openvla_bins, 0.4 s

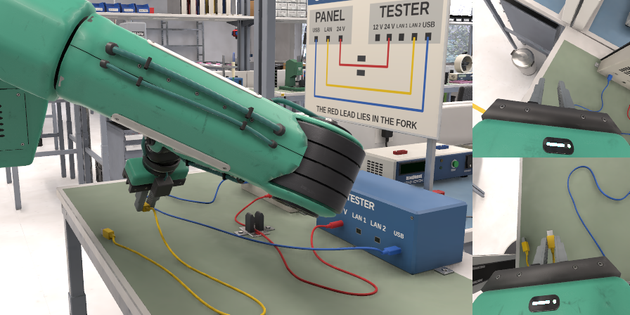R -183 92 1049, -33 66 67, 84 -11 53, 15. L -247 -129 1399, 41 69 60, 73 15 -66, 28. Base. Camera 368, 0 -98 -21

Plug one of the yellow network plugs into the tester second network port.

175 129 101 129 184 140 1 128 128 128 128 128 128 64 128 128 128
